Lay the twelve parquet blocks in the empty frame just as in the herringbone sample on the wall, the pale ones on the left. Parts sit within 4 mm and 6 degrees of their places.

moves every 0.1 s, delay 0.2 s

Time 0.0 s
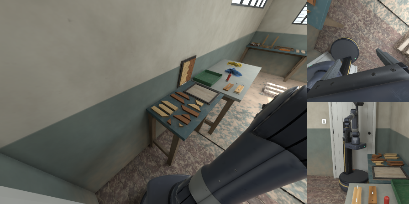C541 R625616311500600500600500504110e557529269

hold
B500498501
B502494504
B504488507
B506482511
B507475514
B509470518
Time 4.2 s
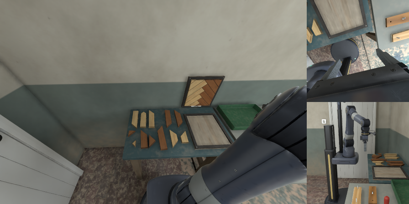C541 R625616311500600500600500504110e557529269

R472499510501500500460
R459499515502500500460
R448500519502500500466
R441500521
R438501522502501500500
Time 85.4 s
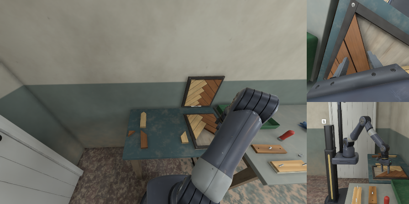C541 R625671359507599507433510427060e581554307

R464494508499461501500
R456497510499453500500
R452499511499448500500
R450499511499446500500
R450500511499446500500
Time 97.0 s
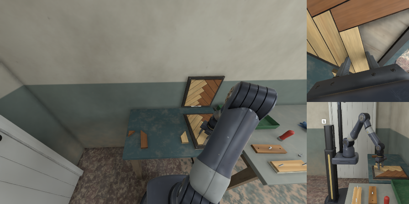C541 R596675350493600507573510432049e572548305

hold
R499496499
R499487499
R494481498500499500500
R485481498500497500503
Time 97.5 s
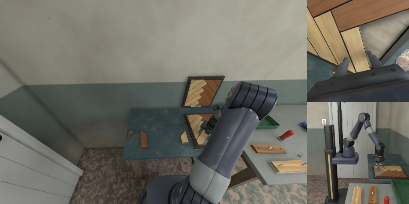C541 R595673350493600507573510432060e571547305

R471486498499494499500
R456491498499490499500
R443495497499487499500
R436498496499486499500
R431500496499485499500
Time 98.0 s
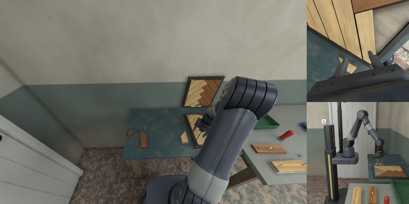C541 R580666350494600505580508441063e562541300

R432500496499485499500
R432500497499485499500
R431500497499485499500
R430500497500485499500
R430499496500485500500
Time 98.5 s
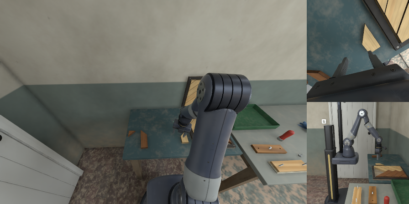C541 R543665348496600501594504466063e544537300

R432499496499486500500
R432500497499486499500
R433503497500485499500
R438507497500486500500
R448511498500489500500
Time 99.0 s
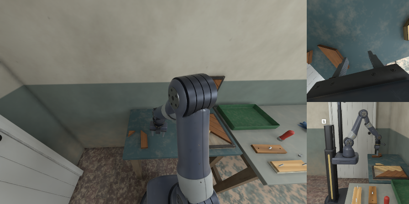C541 R505666346499600500600501493063e525538299

R462515499500492500500
R478514500500495500500
R490511500
R498507500
R500504500500500501500
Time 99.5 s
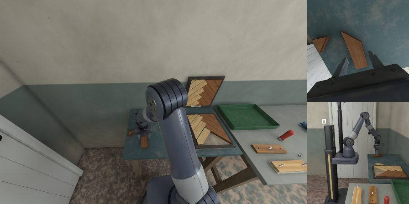C541 R484672345501600500600499510063e510544303

hold
R501500500
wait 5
R502499500
hold
hold
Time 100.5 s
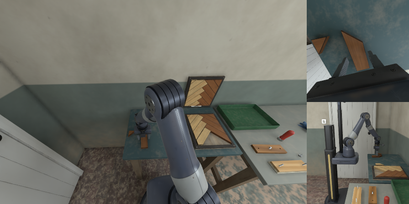C541 R483674345500600499600500510063e509545305

R501500499
hold
R501502499
R502506499
R502508500
R501507500
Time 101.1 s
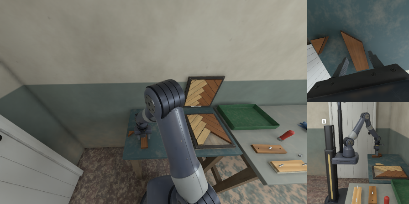C541 R484675345500600500600500510063e509545305

R501505500
R501503499
R501501499500500500474
hold
hold
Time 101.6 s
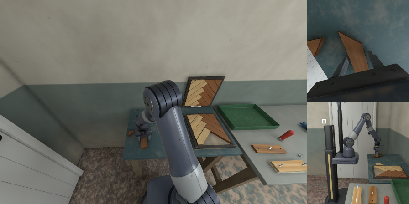C541 R484678345500600499600500510062e508547307

hold
hold
hold
R501493500
R501479500
R504469499500501500500
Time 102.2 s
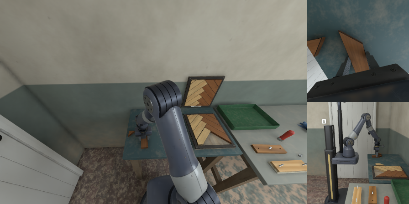C541 R484678345500600499600500510049e508547307

R510470499500505500500
R522478499500511500500
R537486500500518500500
R550493500500524500500
R561497499500530500500
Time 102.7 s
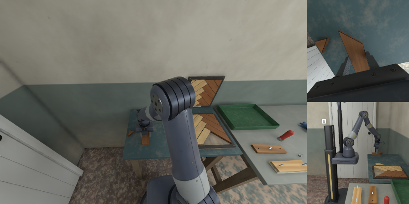C541 R489666345500600500600500501049e515540300

R567499499500534499500
R570500499500535499500
R570500499500535499500
R569500500500535499500
R569499500500534499500
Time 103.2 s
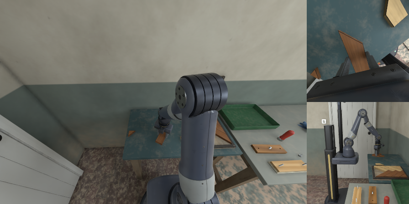C541 R521664345499600499585500447049e531536297

R569499500500534499500
R569500500500535499500
R569500500500535499500
R570500500500535499500
R569500500500534498500
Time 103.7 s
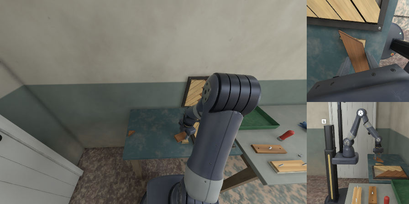C541 R558664345499600500535500406049e548536297

R570500500500535499500
R569499501500534499500
R567501501500533499500
R562504500500531499500
R552507500500526499500
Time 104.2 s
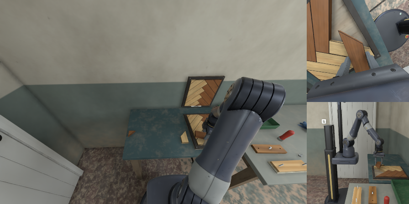C541 R596664345499600500469500405049e566541299

R537508500500518499500
R523508500500512499500
R510506500
R502504501500501500500
R500502500
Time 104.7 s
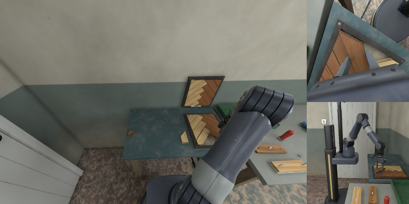C541 R621668345500600500433500426049e579549301

hold
hold
R499500500
hold
hold
R500499499
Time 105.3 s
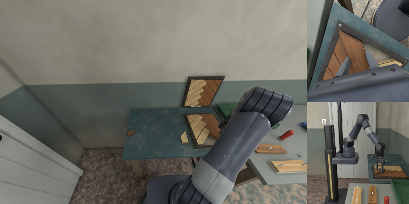C541 R621669345500600500432500427049e580550302

hold
R499499499
hold
R499499499
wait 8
R500501500
R500504500
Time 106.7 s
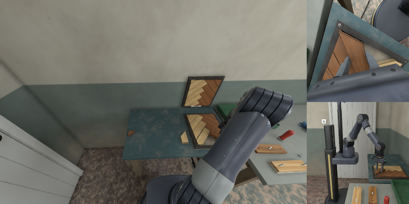C541 R621669345500600500432500427049e580550301

R500505499
R499505499
R499505499
R500505500
R500504500501500499500
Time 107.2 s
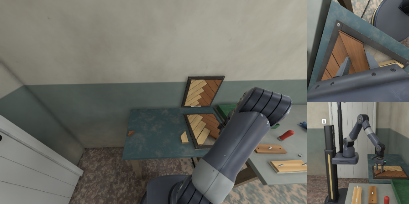C541 R621671345500600500432500427049e581551302

R499503500503500498500
R498503500505500496500
R499502501505500495500
R499501502505500495500
hold
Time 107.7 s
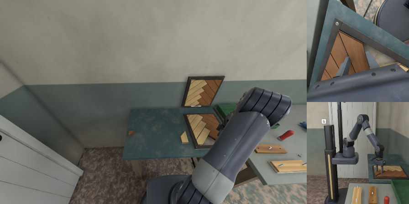C541 R621674345504600505432506427049e581551302

hold
R500500500500500500511
hold
hold
hold
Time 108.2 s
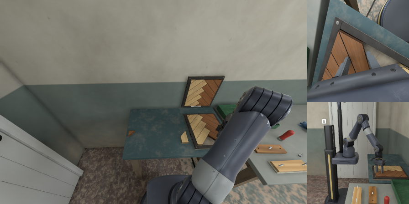C541 R621674346508599508432511427056e580550302

R499499499
R499492499
R498482499
R491480499500503500503
R481483500499507501500
R467489502499512501500
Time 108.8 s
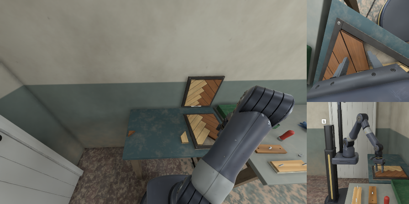C541 R621671346508599508432511427060e579548300

R454493502498517502500
R445497502498520502500
R438499502498522503500
R435500502499524503500
R436500503499524503500
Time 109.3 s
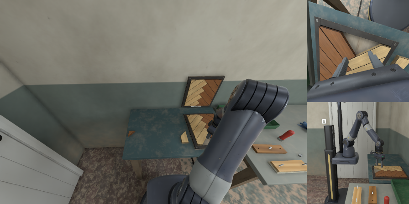C541 R601665347507600504416508446063e567542299

R440504503499523504500
R445509502500521504500
R457513501500516503500
R470515501500511502500
R484514501500506502500
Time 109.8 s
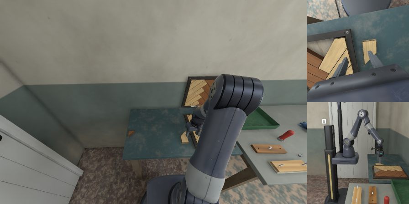C541 R568667348502600500401502486063e552539302

R494510500500502501500
R499506500
R500503500
hold
hold
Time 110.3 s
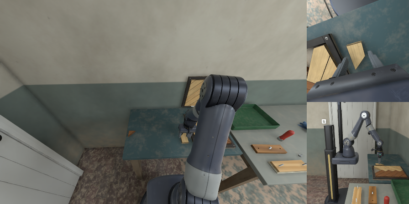C541 R559674348500600500400500497063e550542307

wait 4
R501500500
hold
hold
R501504499500501500500
R502509498
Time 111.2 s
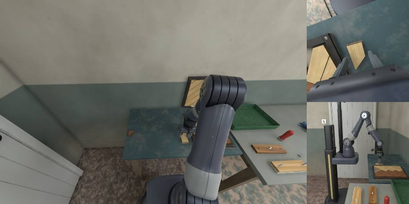C541 R559674349500600500400500497063e550542307

R502509498500501500500
R500507499
R500504499
R500501499501500500474
hold
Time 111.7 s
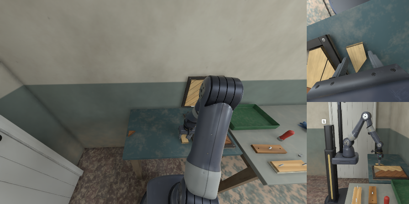C541 R560678348500600499400500498063e551544310

R500500500
hold
hold
hold
R500498499
R500485499
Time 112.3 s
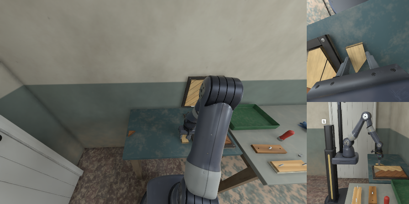C541 R560678348500600500400500498048e551544310

R501472499500499500500
R504470499500495500500
R507475498499489500500
R514483497499478500500
R521490496500467500500
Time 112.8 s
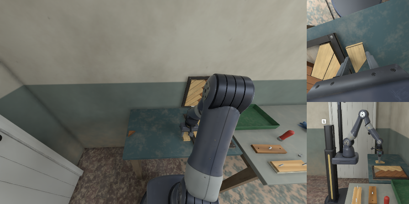C541 R561668348500600500400500493048e550539303

R528496495500459500500
R531499494500453500500
R533500494500449500500
R533500494500449500500
R533499494500449500500
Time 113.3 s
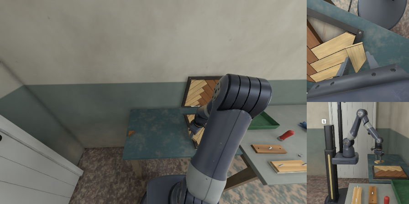C541 R574664346500600500430500429048e554538298

R532499493500448500500
R533500493500448499500
R533501494500449499500
R530502495500452500500
R526505495500457500500
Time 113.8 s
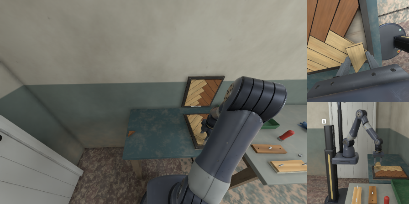C541 R592664342500600500518500402048e563539297

R521507495500467500500
R514508497500479500500
R506507499500489499500
R502505499500496499500
R500503499
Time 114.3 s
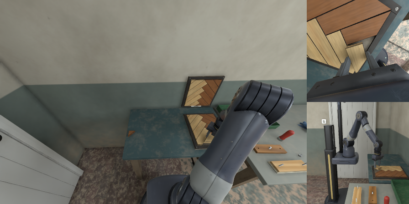C541 R604668340500600500572500430048e570543298

hold
R499500500
hold
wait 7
R500501499
R499503499
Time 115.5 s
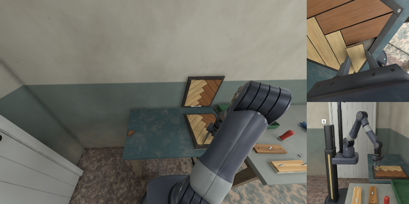C541 R604669340500600500573499432048e571544299

R499505499
R499505499
R500505500
R500505500
R500505500
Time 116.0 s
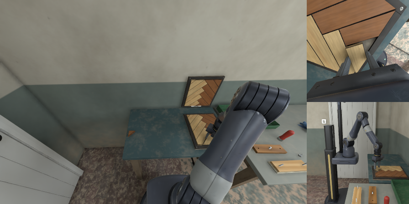C541 R603671340500600500573499432048e572545300

R500504499502500502500
R500503500503500504500
R500503500504500505500
R500502501505500505500
R500500500504500504500
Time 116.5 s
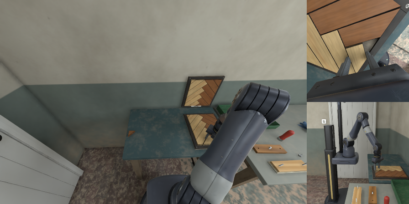C541 R603674340496600503573504432048e574546301

hold
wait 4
R499500499
hold
hold
hold
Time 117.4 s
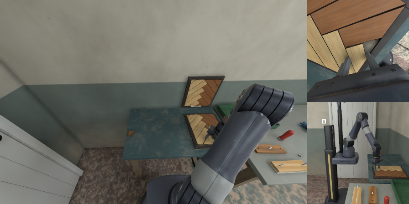C541 R603675340492599507573511432048e576547300

R499499500500500500511
hold
hold
R500500500
R500496500
R499487499
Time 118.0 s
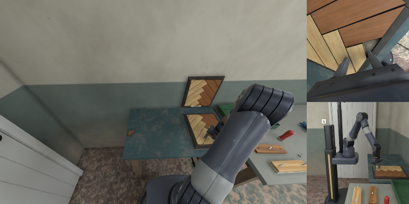C541 R603674340492599507573510432059e576547300

R494481500500500500487
R484481501
R470486503
R454492506499500499500
R441496508
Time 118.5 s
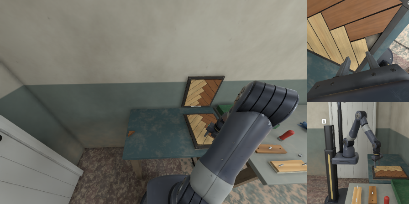C541 R598667341492599507573510432046e571543297

R433498509499501499500
R430499509499501499500
R428500509
R427500509499500500500
R427500509499501500500
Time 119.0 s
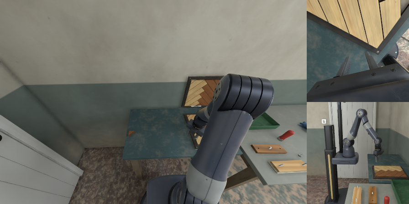C541 R565665346495600505572507431046e554537297

R429500510499501500500
R429499510499500500500
R429499510499500500500
R428500510499501500500
R427500510499501499500
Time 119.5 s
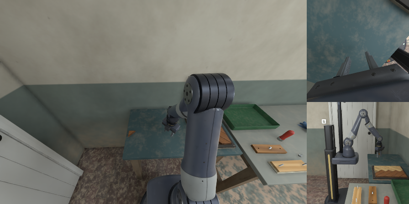C541 R525665351497600503572504431046e535537300

R428500510
R428500510499500500500
R428500510499501500500
R431502510499501500500
R436507509499500500500
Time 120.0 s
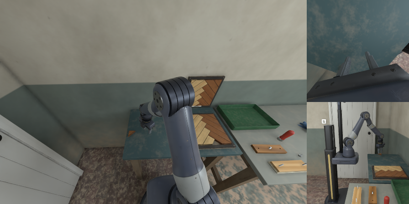C541 R485665356499600501571501430046e515543305

R446511508499500500500
R461514506
R477514504
R491511502
R498507500
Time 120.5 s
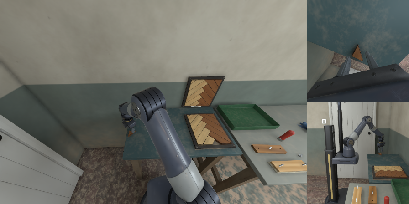C541 R457671360501600499571499429046e498555310

R501503500
R501501499
hold
hold
hold
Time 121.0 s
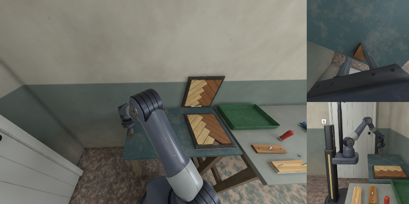C541 R455674361500600500571500429046e495558312

hold
hold
R502499500
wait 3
R502504499500501500500
R502508499
R502509500
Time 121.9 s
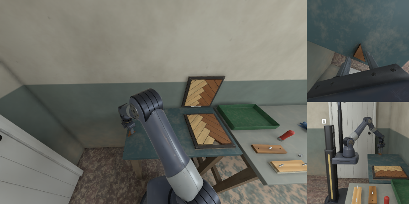C541 R455674361500600500570500429046e495558312

R501507500
hold
R501500499500500500475
R501500499
hold
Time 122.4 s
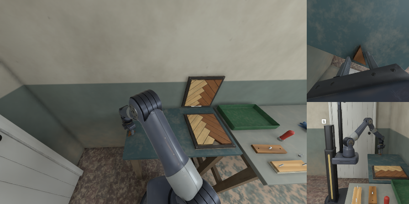C541 R456678361500600500570500429046e495560313

hold
R501497499
R501484499
R502471499
R508470498500501500500
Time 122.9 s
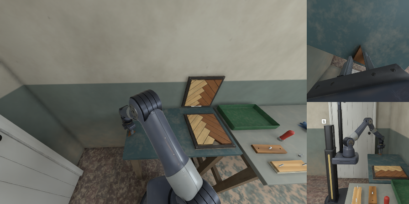C541 R456677361500600499570499429033e495560313

R517475497500502500500
R532483496500504500500
R547490493500506500500
R560495491500508500500
R567498490500509500500
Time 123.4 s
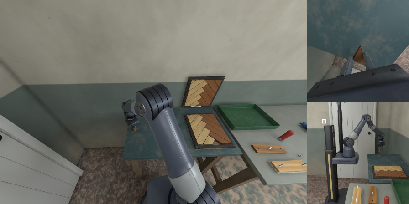C541 R466665359500600500567500425033e502551308

R572500490500510500500
R572500489500510499500
R571499489500509499500
R573499489500509499500
R573500490500509499500
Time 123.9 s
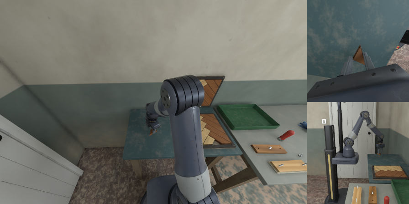C541 R503664354499600500552500415033e520541304

R574500490500510499500
R572499490500510499500
R571500490500509499500
R572500490500509499500
R571499491500509499500
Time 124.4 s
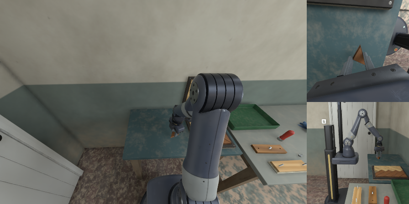C541 R543664348499600500536500407033e539537299

R571499491500509499500
R572500491499510499500
R573500491499510499500
R572501491500509499500
R567503491500508499500
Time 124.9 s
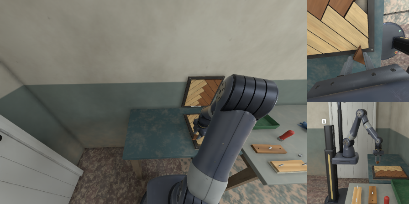C541 R581664343499600499519500402033e557538297

R561505492500508499500
R546507494500506499500
R530509496500504499500
R516508499
R506505500
